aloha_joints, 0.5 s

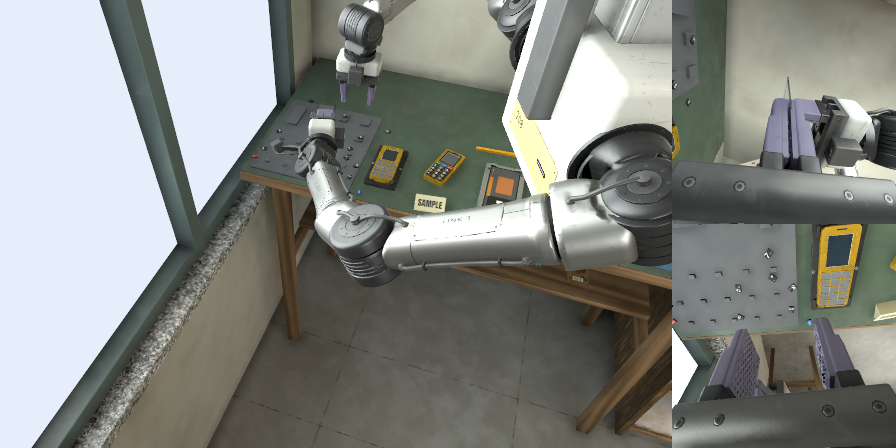R joints 41 86 -57 131 77 -80 -30, 334 -403 1059, 0 0 -100, -96 27 0, 51. L joints 62 -11 -102 63 24 23 131, 411 -342 1045, -11 -99 1, 1 1 100, 1. Torso joints 469. Base. Camera 433 661 1787, -3 -67 -74, -100 4 1
[1.074, -0.200, -1.776, 1.101, 0.412, 0.404, 2.291, 0.01, 0.710, 1.499, -1.000, 2.280, 1.339, -1.393, -0.518, 0.54, 0.469, 0.000, 0.000, 0.000]

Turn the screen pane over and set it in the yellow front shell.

[1.076, -0.200, -1.776, 1.104, 0.413, 0.403, 2.292, 0.00, 0.877, 1.336, -1.007, 2.137, 1.379, -1.562, -0.612, 0.54, 0.468, 0.000, 0.000, 0.000]
